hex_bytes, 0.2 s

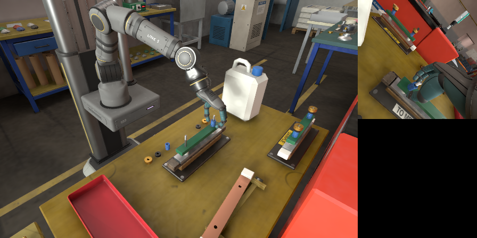R 113 402 534, 0 100 0, 72 0 -69, 29, tips 13 18 104, 20 60 105, 6 60 106. Base. Camera 497, 0 59 81, 100 0 0

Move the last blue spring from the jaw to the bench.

800800800800800800C0B7FF8448008007CF8008007B17F2800800800
